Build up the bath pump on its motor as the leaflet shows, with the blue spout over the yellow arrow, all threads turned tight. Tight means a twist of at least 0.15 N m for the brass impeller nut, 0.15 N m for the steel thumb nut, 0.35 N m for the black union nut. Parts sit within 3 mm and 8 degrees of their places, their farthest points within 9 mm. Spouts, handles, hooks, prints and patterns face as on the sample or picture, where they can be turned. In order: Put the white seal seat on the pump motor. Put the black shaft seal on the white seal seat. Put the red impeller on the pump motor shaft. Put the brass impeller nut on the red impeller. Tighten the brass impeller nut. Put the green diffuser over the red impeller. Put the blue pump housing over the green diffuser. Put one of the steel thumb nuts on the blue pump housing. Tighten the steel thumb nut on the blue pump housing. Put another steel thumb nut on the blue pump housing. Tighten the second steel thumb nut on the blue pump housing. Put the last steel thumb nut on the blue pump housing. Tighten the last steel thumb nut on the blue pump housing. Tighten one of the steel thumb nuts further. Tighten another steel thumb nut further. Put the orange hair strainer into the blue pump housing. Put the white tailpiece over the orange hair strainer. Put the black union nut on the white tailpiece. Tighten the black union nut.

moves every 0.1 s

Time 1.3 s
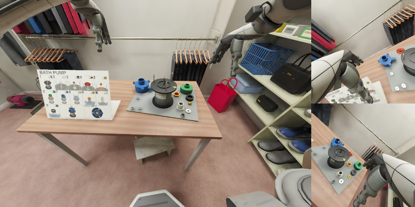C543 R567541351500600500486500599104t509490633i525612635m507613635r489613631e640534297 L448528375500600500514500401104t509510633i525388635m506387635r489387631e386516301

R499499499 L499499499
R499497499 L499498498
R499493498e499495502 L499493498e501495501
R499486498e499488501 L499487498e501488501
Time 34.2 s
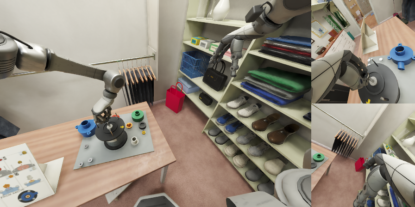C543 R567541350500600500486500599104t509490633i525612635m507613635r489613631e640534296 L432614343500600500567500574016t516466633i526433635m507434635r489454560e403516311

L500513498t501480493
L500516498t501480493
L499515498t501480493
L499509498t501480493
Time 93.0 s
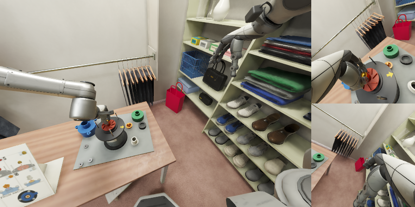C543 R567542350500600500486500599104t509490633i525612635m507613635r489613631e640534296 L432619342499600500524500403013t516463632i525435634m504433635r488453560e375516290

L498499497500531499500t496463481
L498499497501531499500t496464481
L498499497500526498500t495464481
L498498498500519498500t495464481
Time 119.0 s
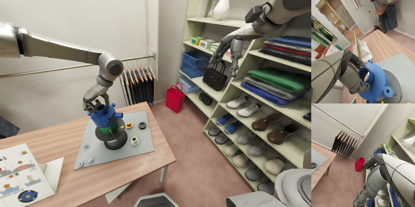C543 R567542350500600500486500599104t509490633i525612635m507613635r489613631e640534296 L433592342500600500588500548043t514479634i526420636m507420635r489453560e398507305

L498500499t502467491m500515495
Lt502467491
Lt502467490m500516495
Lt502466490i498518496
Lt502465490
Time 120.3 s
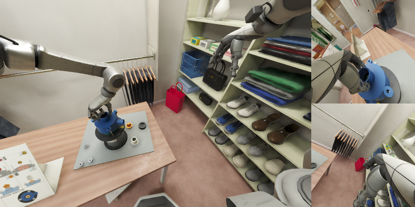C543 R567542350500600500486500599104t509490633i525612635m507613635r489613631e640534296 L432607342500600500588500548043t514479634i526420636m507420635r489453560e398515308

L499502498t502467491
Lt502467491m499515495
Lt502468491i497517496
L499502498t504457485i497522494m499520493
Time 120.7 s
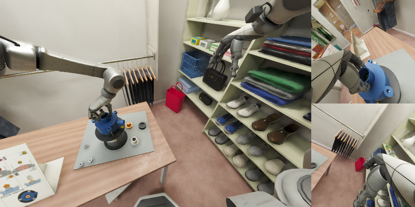C543 R567542350500600500486500599104t509490633i525612635m507613635r489613631e640534296 L432608342500600500588500548043t514480634i526421636m507420635r489453560e398516309

L499507499t504454483i497524493m500522492
L499512499t504454482
L499513499t504454482
L499513499t504454482
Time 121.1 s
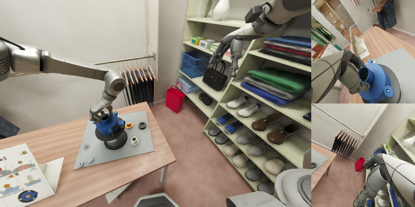C543 R567542350500600500486500599104t509490633i525612635m507613635r489613631e640534296 L432612342500600500588500547043t514479634i526420635m507420636r489453560e398518310

L499515500t504455483i497525493m499523491
L498516500t505455483i497525493
L498516501t505455483
Lt505455483
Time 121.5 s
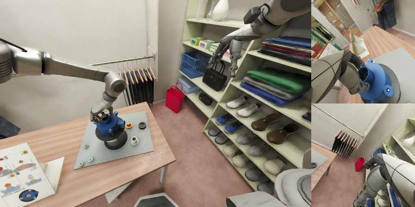C543 R567542351500600500486500599104t509490633i525612635m507613635r489613631e639535298 L431613343500600501588499548042t514478633i527420635m507420635r489453560e398519312

Lt505455483
Lt505455483
Lt502476494i498513498m499512497
Lt500499500i500501500m500501500
Lt500501500i500499500m500499500
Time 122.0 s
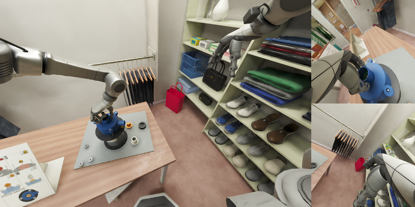C543 R567542351500600500486500599104t509490633i525612635m507613635r489613631e639535298 L431613343500600501588500547043t514479633i527420635m506420635r489453560e398520312

hold
Lt500499500i500499500m500499500
Lt500500501i500499500m500499500
Lt499503500i500496500m501496500
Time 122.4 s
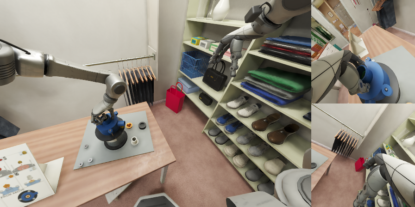C543 R567541351500600500486500599104t509490633i525612635m507613635r489613631e640534297 L432616343501600500588499547047t513481633i527418635m506418635r489453560e398521311

Lt499504500i500496500m501496500
L498496499i500498500
L498484499t499504500m500501500e502489497
L499473499i500501500r500501501
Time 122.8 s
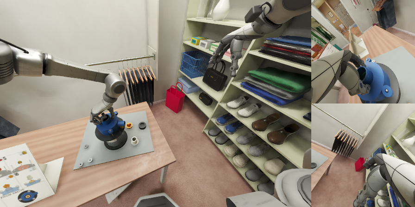C543 R567541351500600500486500599104t509490633i525612635m507613635r489613631e640534296 L432613342500600500588500547054t513485633i527415635m507414635r489453560e399518310

L500469498t500499500i499501500r500502505
L500476497r500503507
Lr500503507
Li499500500r500501506
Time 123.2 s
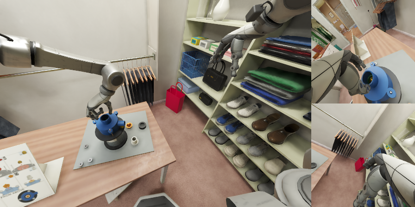C543 R567541350500600500486500599104t509490633i525612635m507613635r489613631e640534296 L432604342500600500588500547052t513484633i527416635m507416635r489456567e398513308

L499501500t500499500
Lr500500503
L500499500500502500500t500497500i500503500m500503500
L501499501500506500500t501494500i500507500m500506500
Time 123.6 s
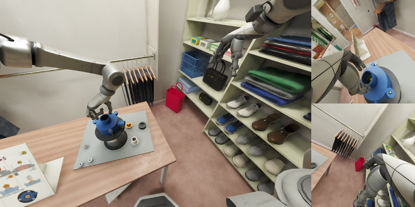C543 R567541350500600500486500599104t509490633i525612635m507613635r489613631e640534296 L432604342500600500588500547051t513483633i526416635m507416635r489457571e398513308

L502499504500512500500t501491500i500510500m500509500
L503499506501516500500t502490501i500511500m500511500
L504499507501518500500t501491501i500511500m500511500
L504499507500519500500t501491500i500505500m500510500
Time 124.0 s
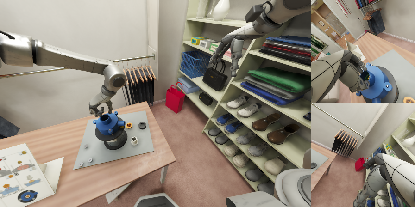C543 R567541350500600500486500599104t509490633i525612635m507613635r489613631e640534296 L433604345500600500596500528028t515472634i526429635m507428635r489457571e400512308

L504498507500520500500t501495500i500505500m500504500
L504498508500520500500t501496500i500503500m500503500
L504499508501520500500t500497500
L504500507501520500500t500497499i499502499m499502499e502495499
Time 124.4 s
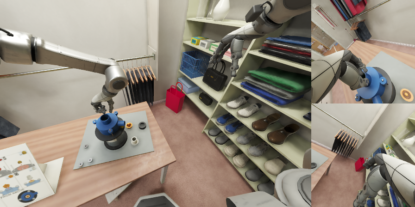C543 R567541350500600500486500599104t509490633i525612635m507613635r489613631e640534296 L435604349500600500600500499017t516466634i526434635m507434635r489457571e400510308

L504502506500519500500t501485495i498508497m499508497r500499498e503496500
L503504506500519500500t499500500i499500500m499500500r500499500
L502510504501515500500t500491498i500504499m500503499r500500499
L500518501t501486495i499506498m500506498r500500497
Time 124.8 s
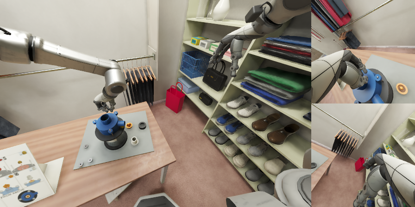C543 R567541350500600500486500599104t509490633i525612635m507613635r489613631e640534296 L437606352500600500596500473008t517460633i525437634m506437634r489456571e400509307

L499519500500502499500t502478491i499511496m500510495
Lt498509503i501495502m500495502r500500502
hold
L500499498
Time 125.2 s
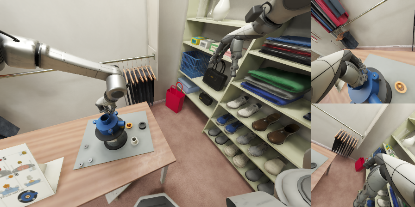C543 R567542350500600500486500599104t509490633i525612635m507613635r489613631e640534296 L437611352500600500596500471005t517458633i525437635m507437634r489456571e401512308

Lr500500501
L499503499
L498509499t500501500
L499514499
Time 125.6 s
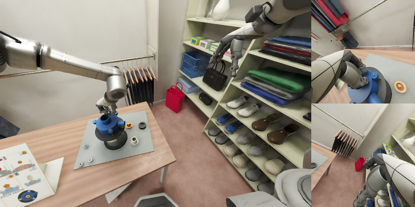C543 R567541350500600500486500599104t509490633i525612635m507613635r489613631e640534296 L437613352500600500596500472014t516464634i526435635m506434635r489456572e401513309

L499515499
L499515499
L499519498
L499521499
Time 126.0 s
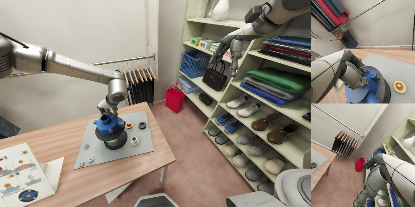C543 R567541351500600500486500599104t509490633i525612635m507613635r489613631e639534297 L437616353500600501596500472014t516464634i526434635m506434635r489456572e401516312

L498517499
L498501501500500500500t500502500i500498500m500499500
Lt500502501
hold
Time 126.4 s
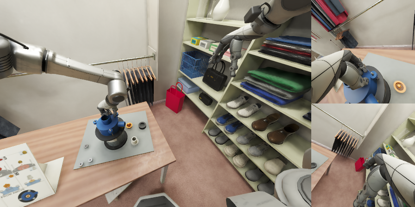C543 R567542351500600500486500599104t509490633i525612635m507613635r489613631e640534297 L437617353501600501596499472015t516465634i525434635m506434635r489456572e401516311

Li500499501
hold
Lt500503500i500499500m500498500
Lt499507500i500495500m500495501
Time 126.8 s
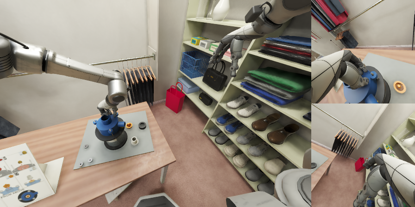C543 R567541351500600500486500599104t509490633i525612635m507613635r489613631e640534296 L437617353501600501596500472016t516465634i525433635m507432635r489456572e401516311

Lt498512499i500490499m500492500
Lt497517499i500485499m500490500
Lt497520499i500482499m500485500
Lt497517499i500483499m500484500
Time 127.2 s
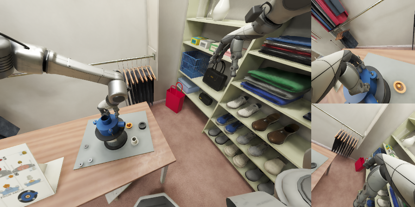C543 R567541351500600500486500599104t509490633i525612635m507613635r489613631e640534296 L437617353500600501596500472049t513484633i525416634m506421634r489456572e401516311

Lt499504501i500487500m501485501
Lt500497501i500500501m501489501
Lt501494501i500506501
hold
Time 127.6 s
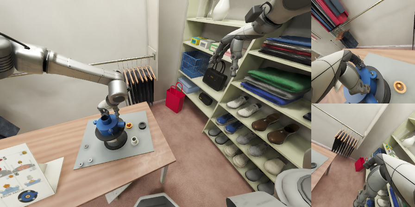C543 R567541350500600500486500599104t509490633i525612635m507613635r489613631e640534296 L437617353500600501596500472055t513484634i525413635m507411634r489456572e401516311

Lm500497501
Li500502500m500498501
Lm500499502
Lm500500502
Lm500501502
hold
Lm500502501
hold
L500500498m500502501
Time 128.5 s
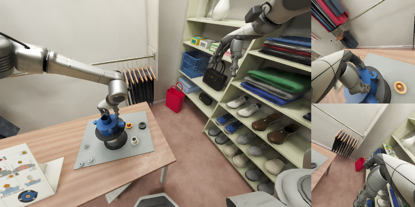C543 R567542351500600500486500599104t509490633i525612635m507613635r489613631e640534296 L437617353500600501596501472052t513483634i525416635m507413636r489456572e401516311

L500490498m500503501
L500477498
L500469499500500500500m500502499
L499470498
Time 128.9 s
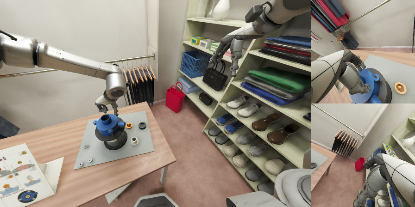C543 R567541350500600500486500599104t509490633i525612635m507613635r489613631e640534296 L437608352500600501596500472051t513483634i525416635m507416636r489456572e400511308

L499481498499500500500m500500499
hold
L499499500
hold
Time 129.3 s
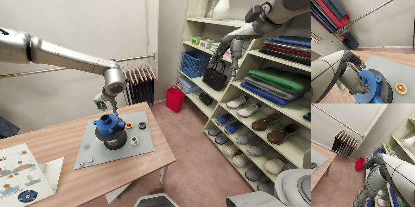C543 R567542351500600500486500599104t509490633i525612635m507613635r489613631e640534296 L437605352500600500596500472051t513483634i525416635m507416635r489456572e400509307

Lt500499500i500501500m500502500
L497499496501504500500t501495500i500504500m500505500
L493499494501509500500t501492500i500508500m500509500
L489499491500514500500t502490500i500510500m500510500
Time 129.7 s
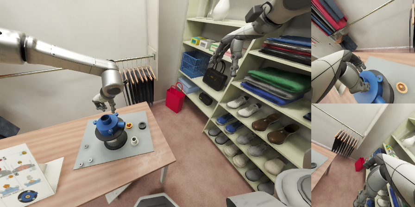C543 R567541350500600500486500599104t509490633i525612635m507613635r489613631e640534296 L435605351500600500593500464039t514477634i525421635m507422636r489456572e398508305

L486499490500517500500t502489500i500511500m500511500
L485498490500519500500t502490500i500511500m500506500
L484498489500519500500t501492500i500504500m500506500
L484499489500519500500t500497500i500504500m500504500
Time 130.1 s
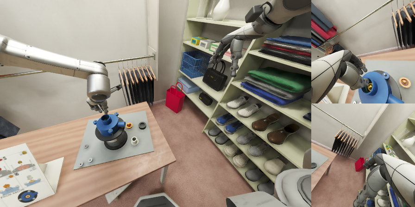C543 R567541350500600500486500599104t509490633i525612635m507613635r489613631e640534296 L430604347500600500580500440018t516466634i525432635m507432636r489456572e389506298

L485499489500520500500t500498500i500502500e477496477
L485499489500520500500t500492498i500505499m500504498r500500499e477496475
L485499489500520500500t500501500i500501500m500501500e476498474
L486502490500519500500t500496499i500502500m500503499
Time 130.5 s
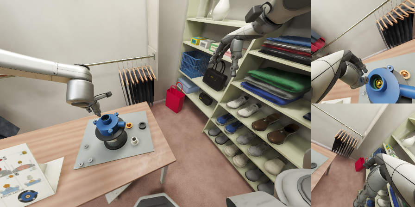C543 R567542351500600500486500599104t509490633i525612635m507613635r489613631e640534296 L424604344499600500560500420012t516463634i525435635m507435635r489456571e379505287

L488506491500518499500t501488496i499506498m499507498r500500497
L491515494500512499500t500501500i500499500m500499500r500500501
L495521497
L499516498t498509503
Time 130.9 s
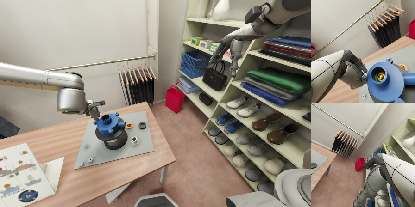C543 R567542351500600500486500599104t509490633i525612635m507613635r489613631e640534297 L421611342500600500548500412011t517462633i525435635m507435635r489456571e373508283

L501506499
hold
hold
hold
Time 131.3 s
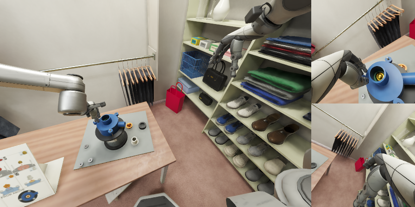C543 R567542351500600500486500599104t509490633i525612635m507613635r489613631e640534296 L421612342500600500548500412015t516465635i525434635m507434635r489456572e373509283

hold
L499506499
L499512499
L499516499
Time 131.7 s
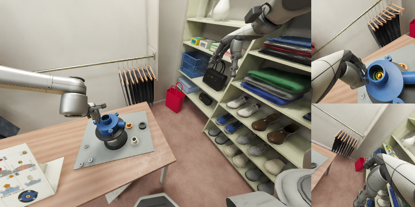C543 R567542351500600500486500599104t509490633i525612635m507613635r489613631e640534296 L421615342500600500548500412015t516465635i525434635m507434635r489456572e373510284

L500515499
L500515499
L500516499
L499517499
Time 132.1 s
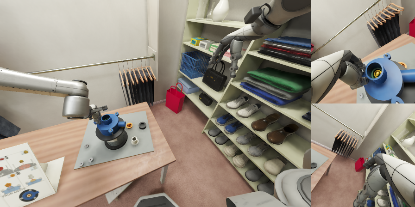C543 R567542351500600500486500599104t509490633i525612635m507613635r489613631e640535298 L421617343501600500548500412013t516463634i526434635m507434635r489456572e373513288

hold
Lt500497500i500501500m500501500r500500499
R498500502 Lt501491498i499504499m500504499r500500497
L499515500500500501500t501487496i499505498m500505498e505505509
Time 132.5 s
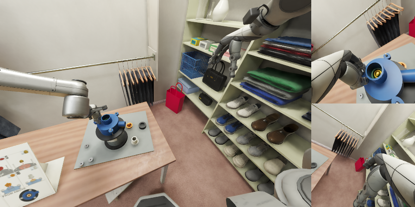C543 R567542352500600500486500599104t509490633i525612635m507613635r489613631e639535298 L421617343501600500548499412011t516463633i525435635m507436634r489456570e373513288

L499504500t500493498i500502499m500501499
L497489501t499504500i501493501m500492501r500500501
L492469498501499501500t497517502i501487502m500486502r500500502
L488456492501497501500i500489502
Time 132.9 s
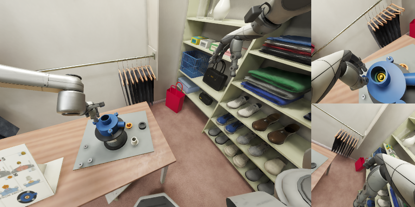C543 R567542351500600499486501599104t509490633i525612635m507613635r489613631e640534295 L419610341500600500548500412023t516468633i526428635m507428635r489456570e373509281

L484466487501491500500
L482484488500484500500t499504501r500500501e498493491
L483498492500481500500e503497503
L485501496500480501500
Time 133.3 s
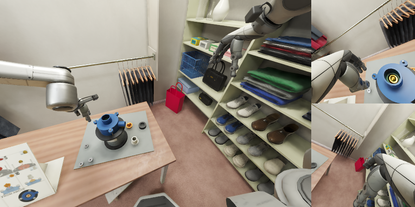C543 R567542351500600500486500599104t509490633i525612635m507613635r489613631e640534297 L413604338500600501566500425034t514474634i525425636m507425635r489456571e370505276

L487501496499479501500
L488500494499479500500
L488499492500480500500
L488499492500480500500
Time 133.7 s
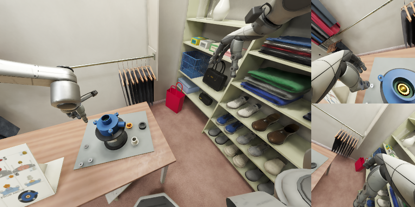C543 R567542350500600500486500599104t509490633i525612635m507613635r489613631e640534296 L408604336500600500583500444034t514474634i525425636m507425635r489456571e371506278

L488500493500480500500
L488501494500480501500
L488501495500480501500
L489501494500481500500
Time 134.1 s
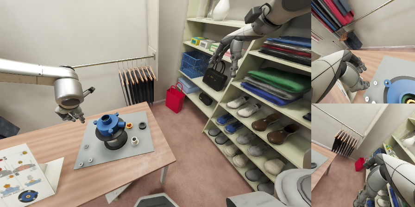C543 R567542351500600500486500599104t509490633i525612635m507613635r489613631e640534296 L403604334500600500597500474034t514474634i525425636m507425635r489456572e372507280

L488501493500480500500e504502506
L488502493500480500500
L488503494500480500500
L489504495500481500500
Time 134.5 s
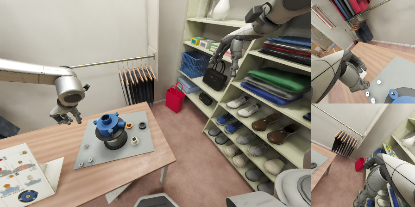C543 R567542350500600500486500599104t509490633i525612635m507613635r489613631e640534296 L398605331500600500600500502034t514474634i525425636m507425635r489456572e372508281

L489505495500481500500
L490507494499480500500
L490508494500480500500
L491508495500480500500
